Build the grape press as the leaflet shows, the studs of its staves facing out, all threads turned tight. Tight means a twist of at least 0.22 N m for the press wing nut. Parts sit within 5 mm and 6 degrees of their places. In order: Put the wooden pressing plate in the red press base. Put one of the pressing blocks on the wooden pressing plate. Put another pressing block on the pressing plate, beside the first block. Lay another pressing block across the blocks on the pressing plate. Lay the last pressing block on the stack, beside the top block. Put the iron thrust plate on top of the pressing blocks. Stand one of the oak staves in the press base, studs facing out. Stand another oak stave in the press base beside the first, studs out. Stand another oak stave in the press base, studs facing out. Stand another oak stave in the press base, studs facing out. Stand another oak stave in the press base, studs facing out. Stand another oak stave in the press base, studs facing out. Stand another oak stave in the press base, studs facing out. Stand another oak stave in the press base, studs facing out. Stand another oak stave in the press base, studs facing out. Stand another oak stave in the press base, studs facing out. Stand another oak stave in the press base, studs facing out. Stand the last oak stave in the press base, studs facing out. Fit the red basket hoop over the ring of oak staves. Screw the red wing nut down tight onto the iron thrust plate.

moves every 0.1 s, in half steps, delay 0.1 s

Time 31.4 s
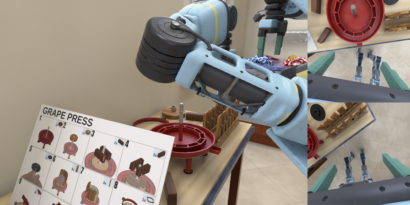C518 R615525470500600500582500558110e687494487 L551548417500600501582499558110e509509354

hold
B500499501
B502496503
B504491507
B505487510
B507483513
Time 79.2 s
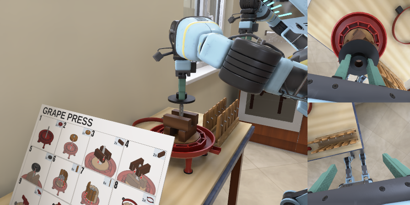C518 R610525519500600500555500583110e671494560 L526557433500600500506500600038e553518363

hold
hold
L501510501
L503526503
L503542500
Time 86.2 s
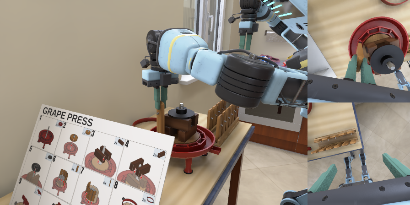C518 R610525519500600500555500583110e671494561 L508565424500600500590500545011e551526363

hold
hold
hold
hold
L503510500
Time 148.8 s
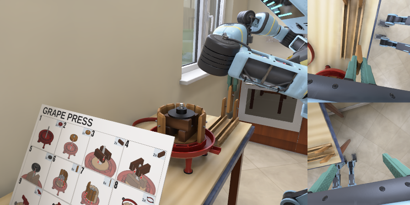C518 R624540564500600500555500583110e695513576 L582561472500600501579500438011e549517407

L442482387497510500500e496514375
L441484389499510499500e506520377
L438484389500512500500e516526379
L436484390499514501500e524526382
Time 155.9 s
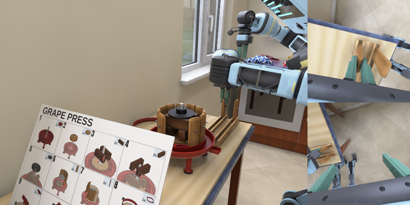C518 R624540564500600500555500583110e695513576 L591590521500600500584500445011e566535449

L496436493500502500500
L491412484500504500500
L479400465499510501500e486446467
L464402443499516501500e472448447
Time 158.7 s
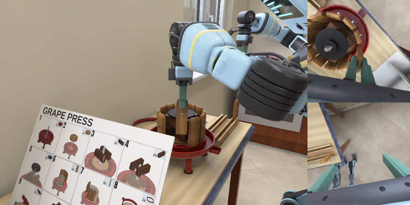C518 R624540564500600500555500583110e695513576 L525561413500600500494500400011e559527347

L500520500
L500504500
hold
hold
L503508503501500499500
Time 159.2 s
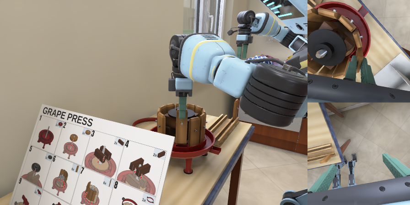C518 R624540564500600500555500583110e695513576 L525567413500600500494500400011e559529346

L506520503
L504528502
L500530500
L500528500
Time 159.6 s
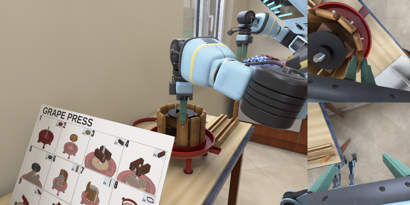C518 R624540564500600500555500583110e695513576 L526571413500600501494501400011e559530346

L500524500
L500514500
hold
hold
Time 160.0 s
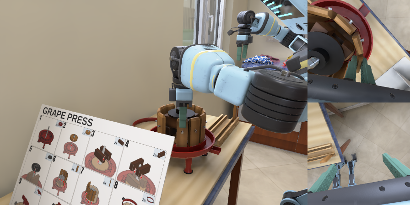C518 R624540564500600500555500583110e695513576 L525575413500600501494501400011e559531345

L501504499501500499510
L500500497500500500508
L499486499
L501470501
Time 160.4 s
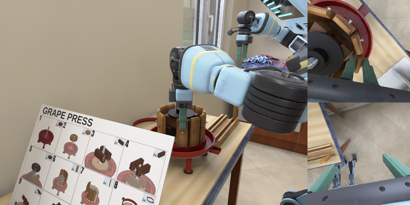C518 R624540564500600500555500583110e695513576 L525575413500600500494500400019e560532345

L505450506
L509438513500496500500
L527448535499490499500e491468522
L545470557499482499500
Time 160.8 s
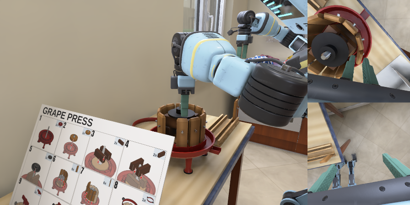C518 R624540564500600500555500583110e695513576 L527564415500600501497501400019e559529347

L559494579500476500500
L569512589500474500500
L571520592500474500500e475476564
L573522591500472500511e476474574
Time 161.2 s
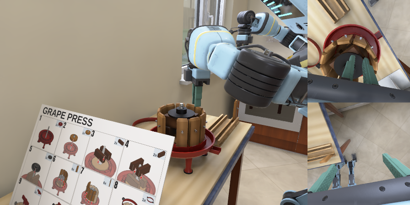C518 R624540564500600500555500583110e695513576 L541563433500600500514500401019e554523357

L572520589500472500500e477478578
L570522590501472499500e481478586
L571522592501472499500e486474594
L571520592500472500500
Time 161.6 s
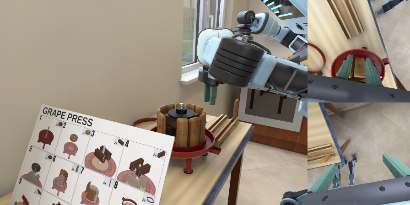C518 R624540564500600500555500583110e695513576 L557568453500600500535500406030e550518374

L570520590500472500500
L569522592501470499500e503488606
L569522592501472499500e513486608
L571520592500472500500e520490610
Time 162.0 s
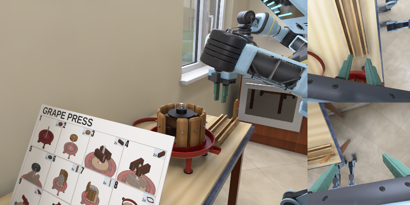C518 R624540564500600500555500583110e695513576 L573573474500600500555500416030e549513398

L571520592500472500500e528492610
L571520592501472499500
L570522590500472500500
L569522589500474500500e550504601
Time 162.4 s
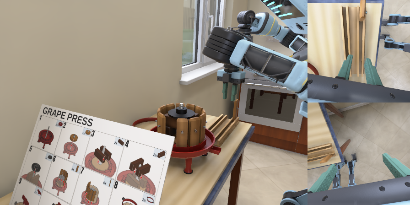C518 R624540564500600500555500583110e695513576 L589577494501600500571499430030e555512422

L562518579501476501500
L550514566501480501500
L535510547501486499500
L522506529501490499500
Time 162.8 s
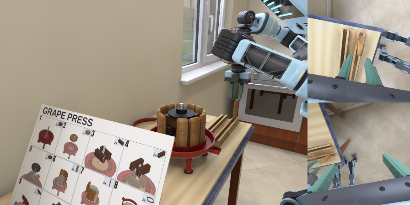C518 R624540564500600500555500583110e695513576 L602581510500600499582499443030e566513442

L509502513
hold
hold
hold
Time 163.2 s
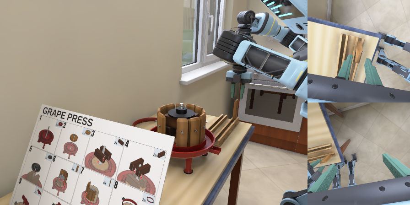C518 R624540564500600500555500583110e695513576 L604582513501600500584499445030e569515446

hold
L499518501
L500534503501500501500
L501542501e501512507
L500538500500500500470
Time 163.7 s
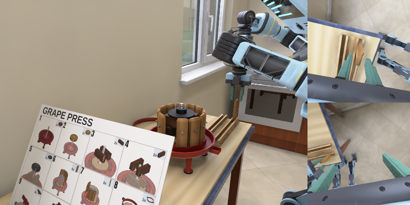C518 R624540564500600500555500583110e695513576 L603585513500600500584500445030e568517446

L500522500
L500508500
L500502500
hold
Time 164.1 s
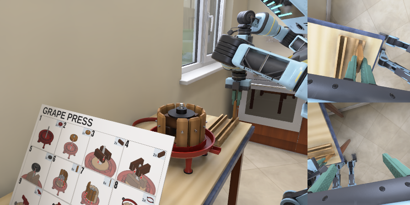C518 R624540564500600500555500583110e695513576 L603591513500600500584500445011e569518447

hold
L500488500
L500470500
L496440496500502500500
L489416488500506500500e498456474
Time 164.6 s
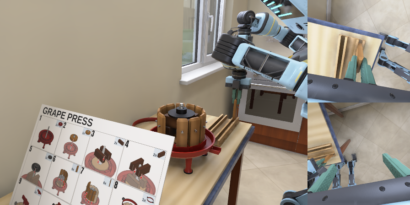C518 R624540564500600500555500583110e695513576 L603588513500600500584500445011e569517447

L476404474500512500500e489452459
L461404457500520500500e478458444
L444416440500528500500e465468424
L435432427500534500500e459480415
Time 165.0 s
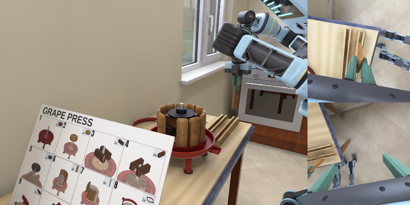C518 R624540564500600500555500583110e695513576 L598568508500600501578500438011e566508438

L428446419500538500500e458492411
L424456415497540500500e460500406
L421464412497540500500e464508405
L420468413500540500500e470512403
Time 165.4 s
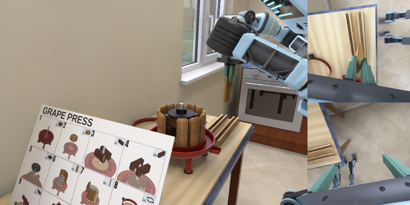C518 R624540564500600500555500583110e695513576 L582555490500600501558501418011e556505418

L420470413500540500500e477514404
L421468412499542501500e484516409
L421470412499542501500e489518415
L420470413499540501500e495518418
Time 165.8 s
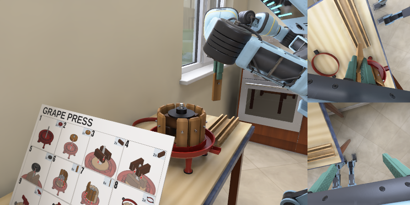C518 R624540564500600500555500583110e695513576 L565548471500600501530501404011e551508396

L420468413500540500500e499518422
L420468413500542500500e503518429
L420468413499542501500e505516438
L421468412499542501500e508514444
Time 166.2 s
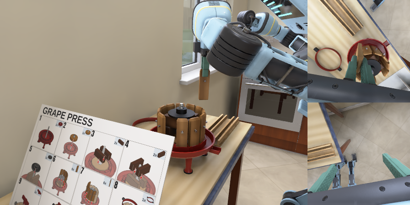C518 R624540564500600500555500583110e695513576 L547541451500600501499501400011e550513379

L420468413500542500500e510510449
L421472415500542500500e517494454
L421478415499540501500e522486456
L425492419499538501500e518492461
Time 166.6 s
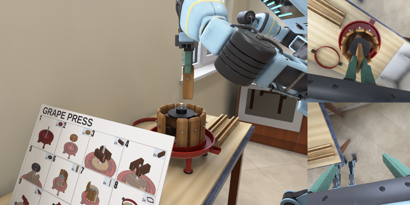C518 R624540564500600500555500583110e695513576 L529534432501600501468501405011e553514367

L440522435500532500500e511510465
L459554456500522500500e505526468
L477586478499512501500e503538468
L492606494e501546469
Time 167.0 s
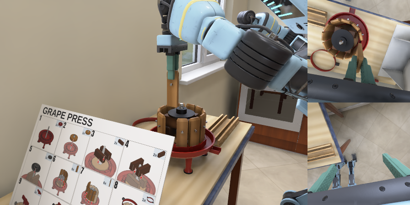C518 R624540564500600500555500583110e695513576 L516539417501600500447501415011e555516359

L499608501e501542475
L500596500e502536479
L500568500e503526483
L501542501e503516489
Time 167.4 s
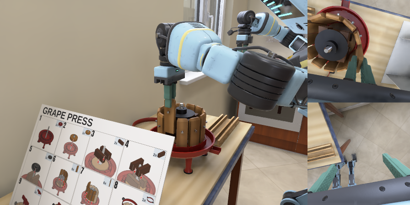C518 R624540564500600500555500583110e695513576 L515561416500600500445500417011e555525354

L501518501
hold
hold
L500508500503500500500
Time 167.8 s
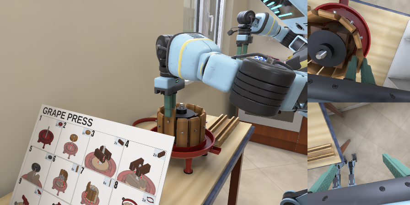C518 R624540564500600500555500583110e695513576 L515567416500600500445500416011e556527353

L501520501
L501528501
L500530500
L500528500
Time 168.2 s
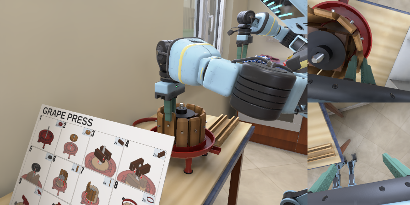C518 R624540564500600500555500583110e695513576 L515572416500600501445501417011e556528352

L500524500
L500514500
hold
hold
L499502499500498500510
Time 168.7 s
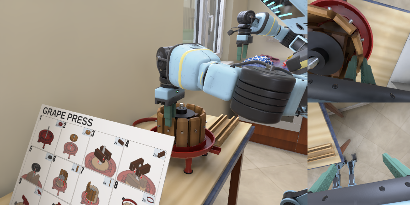C518 R624540564500600500555500583110e695513576 L515575416500600501445501417011e556530351

L499500499500498500508
L499490499
L500476500
L500458500
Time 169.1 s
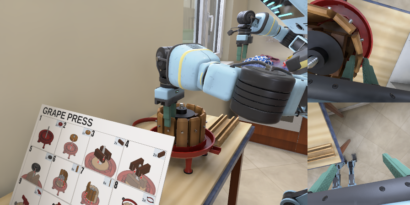C518 R624540564500600500555500583110e695513576 L515575416500600501446501416019e556530351

L500444500
L500442500e501474507
L500450500
L501468501
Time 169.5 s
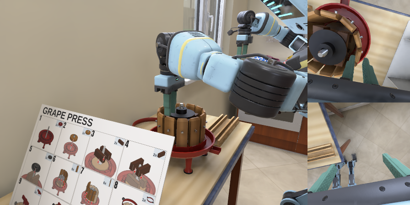C518 R624540564500600500555500583110e695513576 L515564416500600501446501416019e556526353

L501486501
hold
hold
hold
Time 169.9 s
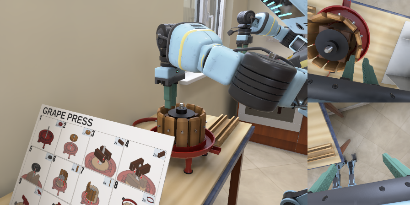C518 R624540564500600500555500583110e695513576 L515560416500600501446501416019e556524354

R500498500 L500500500
R500488500e484522509 L500488500499502501500e491522505
R501470499e475524512 L500470500e484538515
R500462500e487494504 L499462501501500501500e485532519
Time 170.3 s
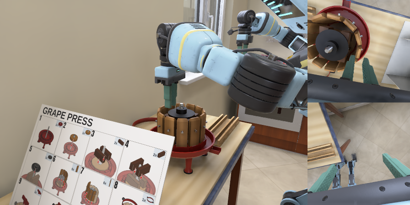C518 R624539564500600500555500583110e694515576 L516558416500600501445500416019e555526354

R500462500e497468497 L500464500e491512517
R500472500e502470496 L501472499e498492510
L500490500499500499500
R499504501 L499502501
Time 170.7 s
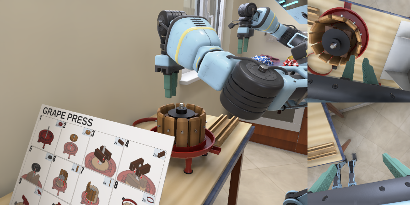C518 R624530564499600500555500583110e692511576 L516550416499600501445500416019e553529357

hold
hold
hold
hold
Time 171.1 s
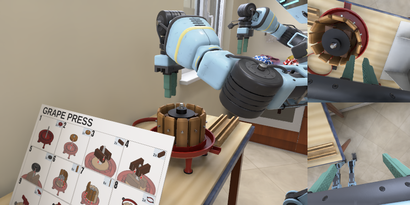C518 R624531564500600500555500583110e692511576 L515551416500600500445500416019e553529358

B502503500
B506508499
B511515498
B515521497
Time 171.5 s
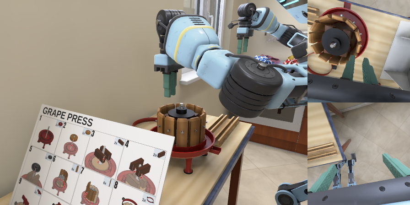C518 R623531563500600500555501583110e690511576 L514550416499600500445500416019e551529357

B519526496
B522529495
B524532495
B524534495
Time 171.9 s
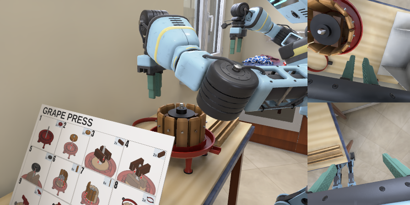C518 R611531559500600500556500583110e679511571 L501550413499600500444500417019e537529354

B524534495
B524533495
B523531495
B521528496
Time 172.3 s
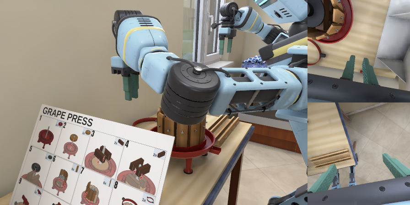C518 R596531554500600500557500582110e664511565 L483551409500600500443500418019e519529350

B517523497
B513518497
B509513498
B504506499
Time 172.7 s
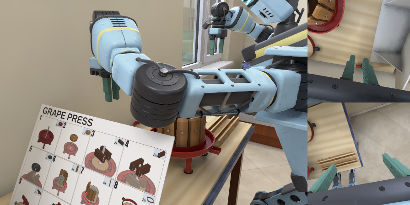C518 R584531550500600500558500581110e653511561 L470551407500600500442500419019e505529347

hold
hold
R494508497500506500460e497492497 L500506511500494500500e498494507
R476518489500514500460e493484495 L492518521500486500500e495490510
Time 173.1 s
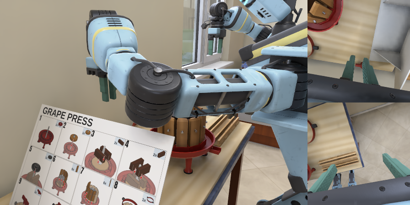C518 R583531550500600500559500581110e652511560 L469550407500600500442500419019e503529347

R455530481500524500460e482478492 L486532538500476500500e492488521
R442544475500536500460e465484492 L484544559500464500500e487494539
R425558469500548500471e442496491 L484556577500452500500e482508557
R412568464500556500500 L487570591500444500525e479520571
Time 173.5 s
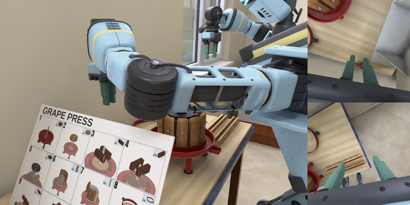C518 R575537546500600500573500569059e647507558 L466557416500600500458500409019e502527352

R407572461501560501500 L492578597500440500500e481524577
R405574460501560501500 L501576595500438500500
R405572460500560503500 L511574594501436501500
R407574458499560501500 L518578593501436501500
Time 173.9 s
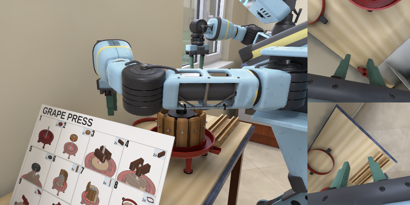C518 R554553538501600500595499531044e629509555 L465573436500600500501500400044e498532369

R408576460500560500500 L526578593500436500500
R410578461501558501500 L533578589500436500500
R414584463501554501500e421534453 L542576587500438500500e510532570
R419588466500550503500e426540449 L548572581500440500500
